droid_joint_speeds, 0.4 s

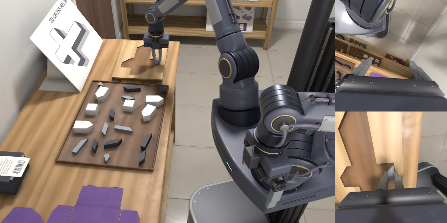R joints 75 28 18 91 -25 47 -116, 259 -614 44, 0 0 -100, -94 34 0, 16. L joints -34 -26 -17 120 -27 92 20, 230 278 296, 0 0 -100, 0 100 0, 110. Torso joints 463. Base. Camera 534 646 930, -18 -70 -69, -97 26 -1

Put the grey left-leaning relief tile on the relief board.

[0.00, 0.01, 0.00, 0.01, -0.01, -0.01, 0.01, 0.92, 0.00, 0.00, 0.00, 0.00, 0.00, 0.00, 0.00, 0.00, 0.000, 0.000, 0.000, 0.000]
